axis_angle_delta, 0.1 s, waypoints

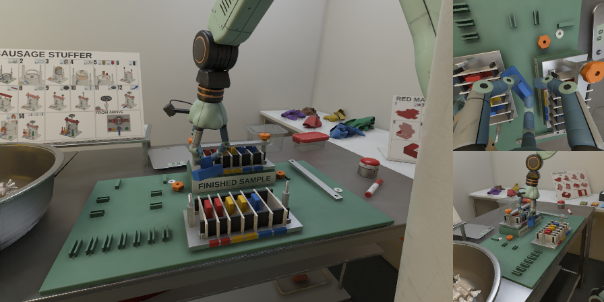R 467 109 1007, 17 7 -98, 70 -71 8, 29, tips 0 -26 146, 15 8 144, -21 13 146. Base. Camera -62 267 1225, 86 -36 -35, -38 -92 2

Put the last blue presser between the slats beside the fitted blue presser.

position: -6.2 -5.5 -0.1; rotation: 0.24 -0.08 0.97 33.3; gripper: 1.4; thumb: 0.0 0.4 -0.2; index: -0.1 0.1 0.0; middle: 0.4 -0.7 -0.2
base: 0.1 0.1 0.0
